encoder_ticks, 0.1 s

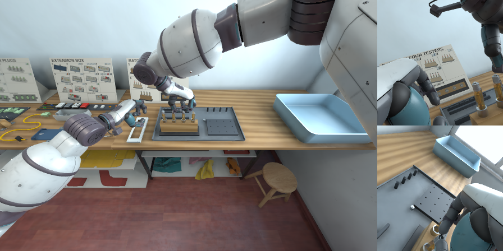R joints 142 7 -120 91 99 -99 159, 716 25 153, 1 -1 -100, 11 -99 1, 3, tips 24 41 134, 27 73 136, 9 55 80. L joints 42 51 -14 128 34 -45 43, 703 217 134, 45 -39 -80, -85 7 -51, 10, tips 24 -36 133, 26 -80 135, 9 -54 93. Torso joints 391. Base. Head 0 45. Camera 232 0 544, 71 0 -71, 0 -100 0
3669,2125,681,3086,3178,921,3858,3,24,41,134,27,73,136,9,55,80,2521,2632,1885,3505,2429,1536,2540,10,24,-36,133,26,-80,135,9,-54,93,391,0,0,2048,2048,2560

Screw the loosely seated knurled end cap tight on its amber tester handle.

3682,2172,688,3187,3030,993,3685,6,24,39,134,26,76,136,9,55,87,2523,2631,1884,3505,2428,1534,2540,11,24,-36,133,26,-80,135,9,-54,93,391,0,0,2048,2048,2560
